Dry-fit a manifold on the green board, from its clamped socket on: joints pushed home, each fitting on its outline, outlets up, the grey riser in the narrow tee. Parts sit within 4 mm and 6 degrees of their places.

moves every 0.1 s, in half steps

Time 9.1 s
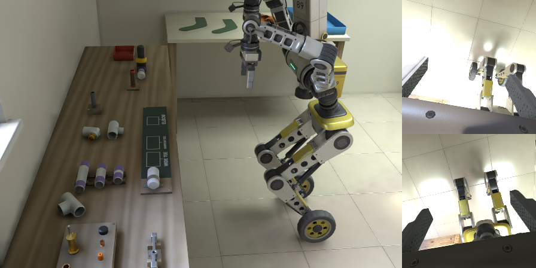C532 R555663713500600500488500599110e588629774 L548674628500600500488500599110e616643619

hold
B501500503
B503500509
B506500519
B509500529
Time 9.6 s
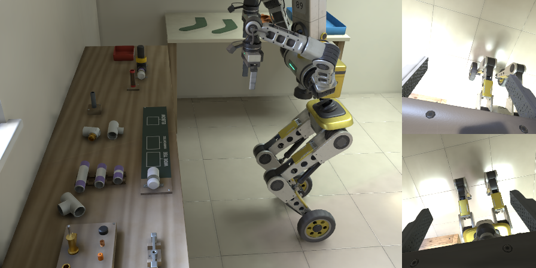C532 R554663709500600500484500599110e585629772 L550674624500600500484500599110e617643618

L501500498 B512500538
B514501546
R499500497 B516501553
B519501560
L501500498 B521501566
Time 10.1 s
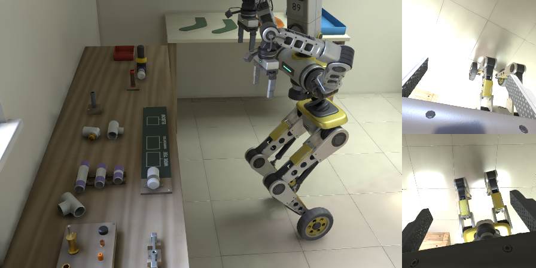C532 R551663693500600500467500595110e570629759 L562674609500600500468500595110e630643614

B522502572
B523502575
B524502578
B524502579
B524502580
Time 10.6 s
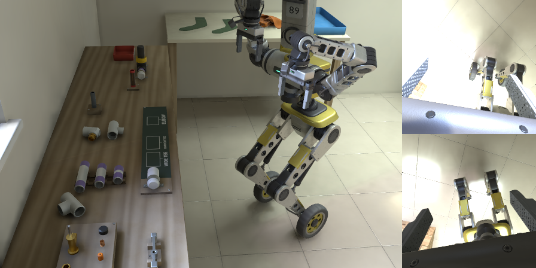C532 R552663662500600500439500579110e551629735 L589674586500600500439500579110e650643612

B524501579
B524501577
B523502574
B522502570
B520501565
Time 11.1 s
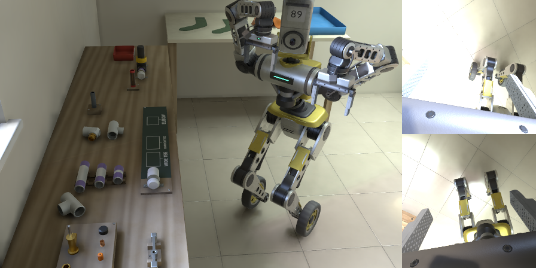C532 R561663637500600500419500559110e539629705 L618674574499600500419500559110e670643617

B518501559
L499500502 B516501552
B513501544
R499500502 B511500535
B508500526
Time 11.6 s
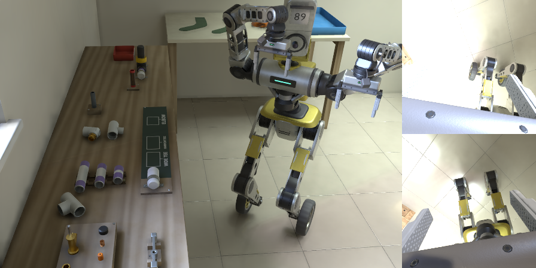C532 R570663623500600500410500544110e537629685 L637674571499600500410500544110e681643623

L498500499 B505500517
L498500499 B502500508
R499500502 B504500498
B509500487
B517499477
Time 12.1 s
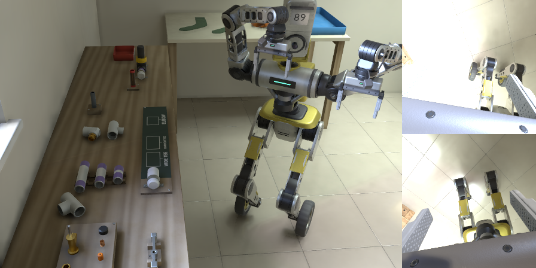C532 R568663621500600500410500544110e535629681 L635674568500600500411500545110e681643621

L497500498 B525499467
B533499458
L497502498 B539499449
R498500499 B544498442
R497500501 B549497436
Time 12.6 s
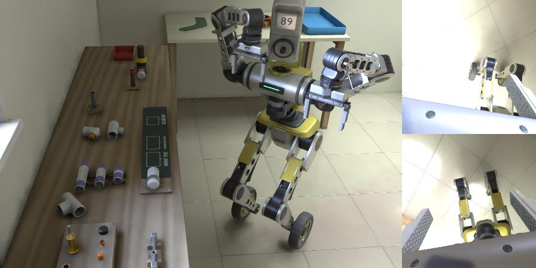C532 R544663611500600500420500560110e524629677 L599674547500600500420500560110e657643593

L497500501 B553496430
B556496425
B558496423
B559496422
B559495421
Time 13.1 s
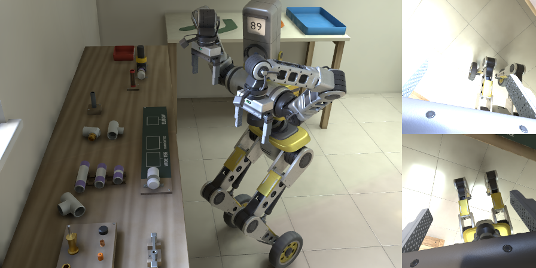C532 R503663606500600500441500581110e504629675 L538675528500600500441500581110e607643557

R499500502 B558495422
B556496425
B553497429
B549497435
B544497441
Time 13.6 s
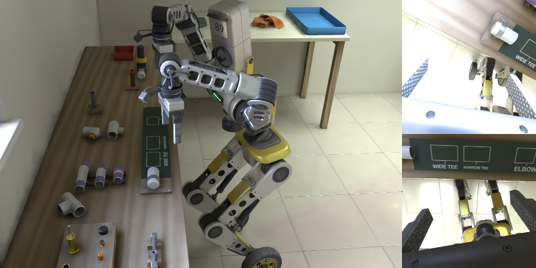C532 R465663612500600500465500594110e484629679 L478675528500600500465500594110e551643536

B539498448
B533499456
L503500499 B526499466
R503500499 B518499476
L503498499 B510500486
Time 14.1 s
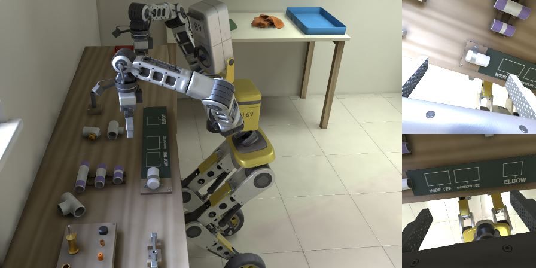C532 R447663620500600500478500598110e474629683 L448675535500600500478500598110e518643532

R502498497 L504498498
hold
hold
hold
hold
hold
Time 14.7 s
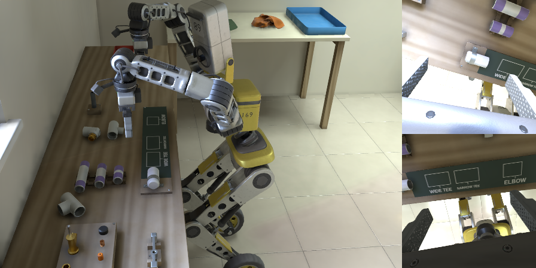C532 R447663619500600500478500598110e474629683 L448674534500600500479500598110e517643532

hold
L502500497
L507500490499502502500
L514502480499504502500
L519502472498506503500
L526504462498508503500
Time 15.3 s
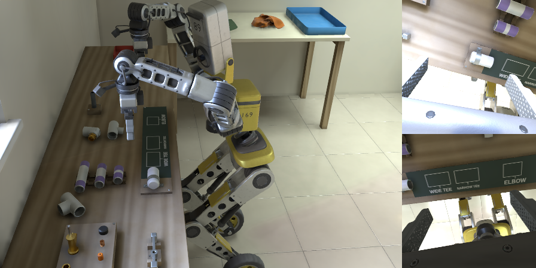C532 R447663619500600500478500598110e474629683 L451675530498600499481501598110e520645530

L531508456497510505500e539514483
L536512452497512505500e545518480
L541516448497516505500e546526476
L543522445497520505500e548536473
L545530446497522508500e549544471
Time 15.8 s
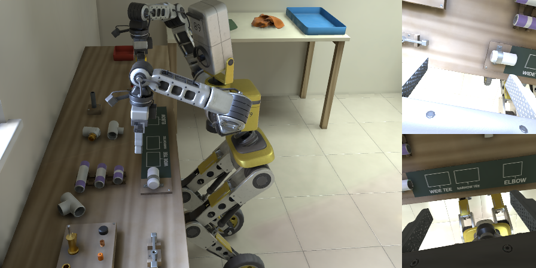C532 R447663619500600500478500598110e474629683 L461679517493600497495503600110e531651523

L543538449497526508500e550552469
L537546453495530507500e545560470
L530554460495532507500e539570471
L520562468498534510500e532580471
L507566476499534512500e525586474
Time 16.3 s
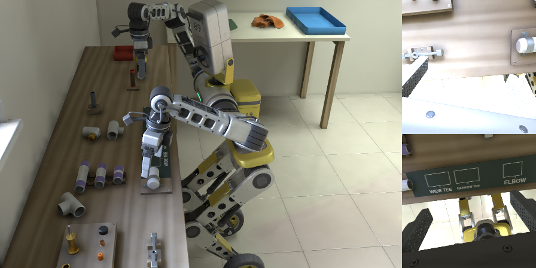C532 R447663619500600500478500598110e474629683 L470692505483598498523506597110e543670515

L489568485501532516500e507590476
L467568494505528521500e495594479
L446566504510520524500
Re499500502 L425560516516512526500e462592488
L405554532522506528500e444592493
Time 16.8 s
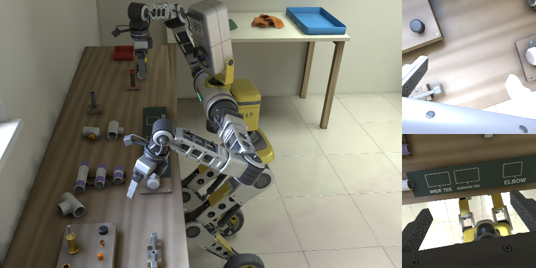C532 R447663619500600500478500598110e474629683 L459710504464593511543506590110e540696509

L387544548525504527500e430584500
L382534562526506523500e421566506
L384520576524510519500e412550512
L394512587515518513500e409530515
L409508593508526506500e413510517
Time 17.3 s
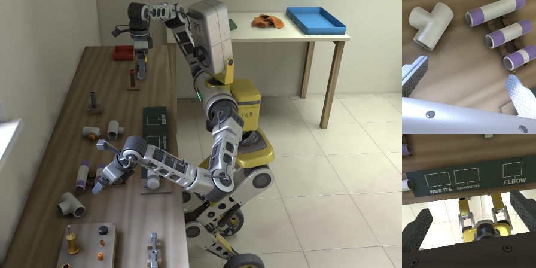C532 R447663619500600500478500598110e474629683 L428719523450580534552496585110e517712512

L430506590500532500500e420492517
L452506583491536496500e430480517
L469504573483538493500e437470517
L481502562480540491500e444464517
L490500549478540490500e449458518
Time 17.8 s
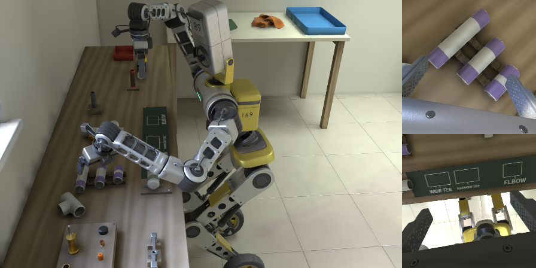C532 R447663619500600500478500598110e474629683 L416720545467586540578500563110e497706517

L495498538475538490500e456456518
L497494532475534490500e460452519
L498492523477530491500e466454518
L500488514477528491500e472452519
L502486508477524491500e475450519
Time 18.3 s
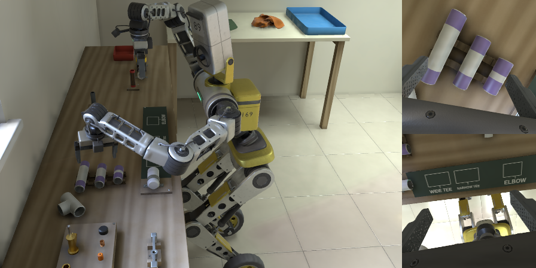C532 R447663619500600500478500598110e474628683 L415718553487596526594504534110e487693522

L505484503477520491500e480454518
L504482501478518492500e486460517
L503482495481516492500e489462516
L503484495483512493500e490466515
L505484493486510495500e495470511
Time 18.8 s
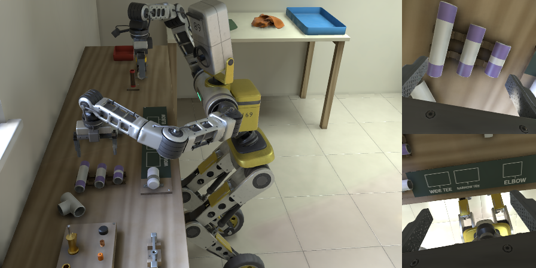C532 R447663619500600500478500598110e474629683 L416714553496599510598502519110e483682527

L505486493488508496500e496474509
L502488494491506496500e499480509
L501490496492504497500e497486508
L502494497e501490503
L501498498498500499500e499496502
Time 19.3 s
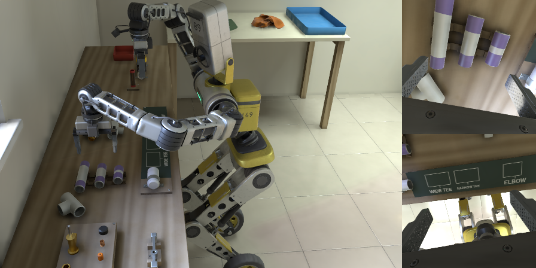C532 R447663619500600500478500598110e474629683 L417711552500600500599500513110e482677529

hold
hold
hold
L499518504500502500484
L500538507500502500460
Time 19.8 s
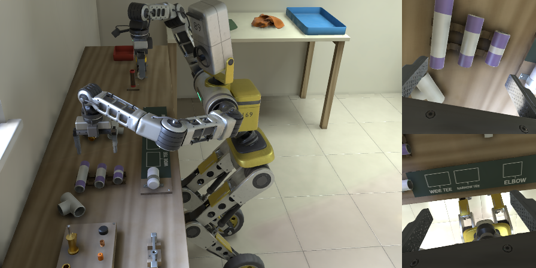C532 R447663619500600500478500598110e474629683 L417712552500600500599500512104e482678529

L499558509500500500464
L498568510500500500479
L498570510
L499566509500502500495
L499560504e501520496
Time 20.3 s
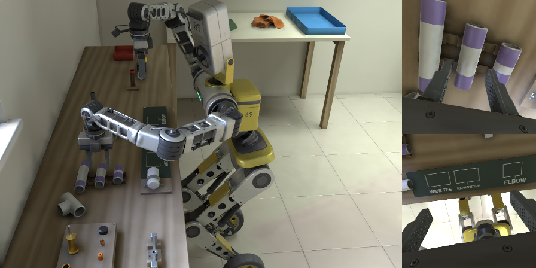C532 R447663619500600500478500598110e474629683 L416728554500600500599500512048e482686527

L499554502
L500544500
L500534500
L500518500
L500506500
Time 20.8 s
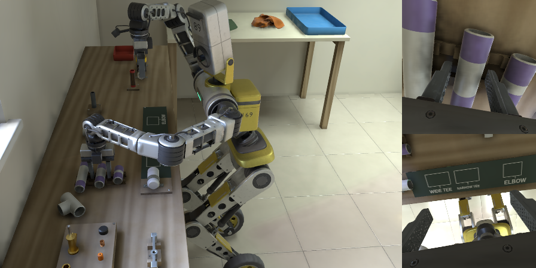C532 R447663619500600500478500598110e474629683 L416740555500600500599500511048e482690526

hold
L500500500500500500460
L500500500500500500460
L502500501500500500467
hold
hold
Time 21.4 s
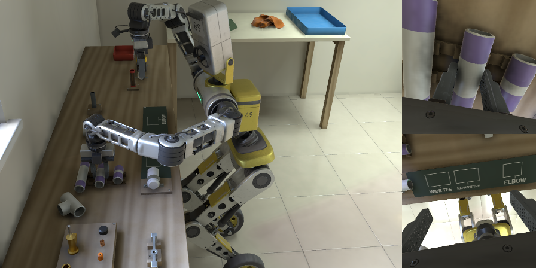C532 R447663619500600500478500598110e474629683 L416740555500600500599500511032e482690526

hold
L500478500
L505458503
L524448514
L548452526
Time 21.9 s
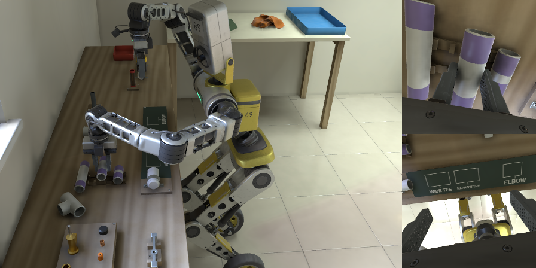C532 R447663619500600500478500598110e474629683 L418733556500600500599500511032e483687526

L570464536e535482478
L583480545e539486476
L588494549e539494476
L588500549
L588508549
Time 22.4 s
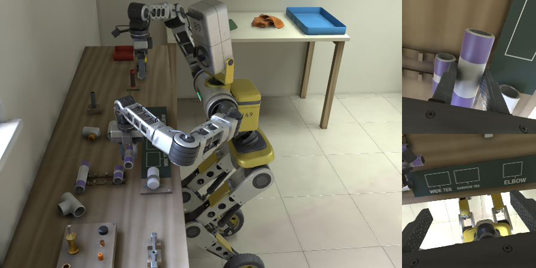C532 R447663619500600500478500598110e474629683 L443728569499600499599501511032e493684519

L588516549501498498500
L584522544
L574526537
L548534519
L523536502
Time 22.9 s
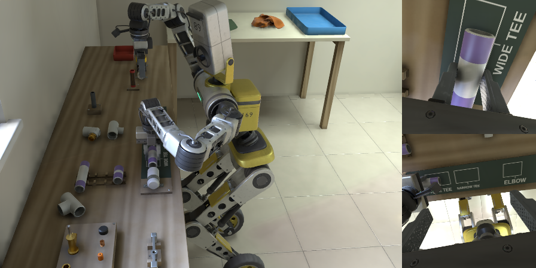C532 R447663619500600500478500598110e474629683 L461735577500600500599500512032e498687516

L508522496
hold
hold
L497504493
L497508486500502500500
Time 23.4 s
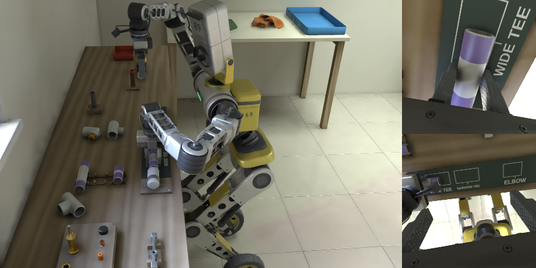C532 R447663619500600500478500598110e474629683 L461738576500600500599500512032e500689515

L500506478
L503502475e527496489
L503500471
L503500463
L503500468497498498500
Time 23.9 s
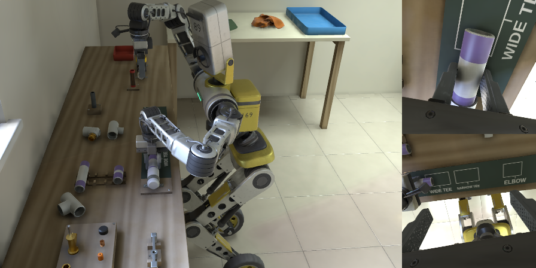C532 R447663619500600500478500598110e474629683 L462738568500600500599500511032e507689513

L503500475494498498500
L502502472491498499500
L503502468488496499500
L503502468
R500500493 L503502471491498499500
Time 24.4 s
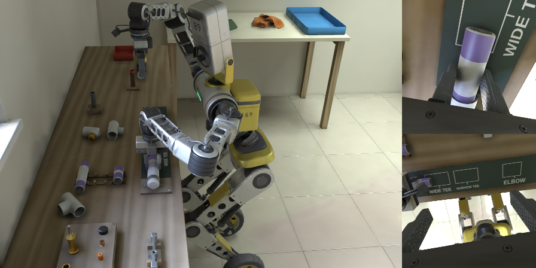C532 R447663620500600499478501598110e474629683 L462738567500600499599500512032e508689512

L503502482496498499500
L500502493498500499500
L501502496498500499500
R500500500 L501502496
hold
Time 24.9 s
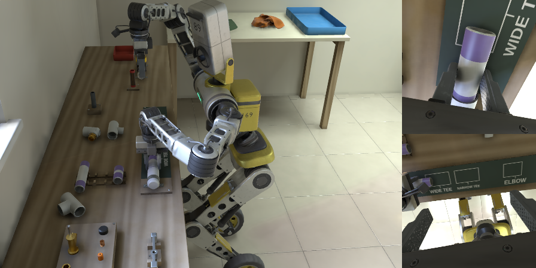C532 R447663619500600500478500598110e474629683 L462738567500600499599500512032e508689512

hold
L500500500
L498500506500500500500
hold
hold
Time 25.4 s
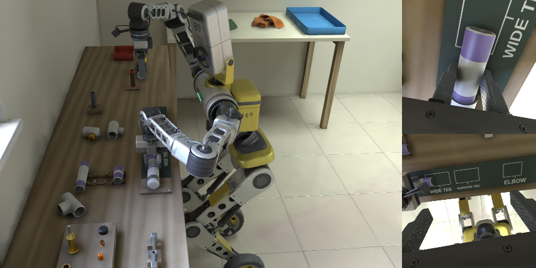C532 R447663619500600500478500598110e474629683 L462738568500600499599500512032e507689513

L499500502
hold
L499500504
L497500518
L496500531
L494496533
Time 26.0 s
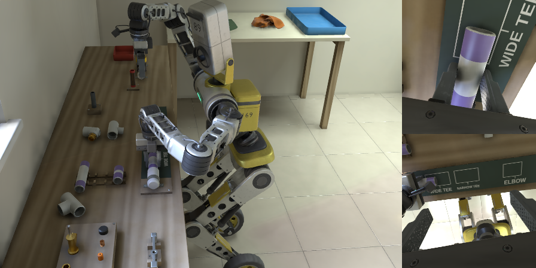C532 R447663619500600500478500598110e474629683 L461738573500600499599500512032e503689514

L495492528
L499494516
hold
L500500500
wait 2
L501504496
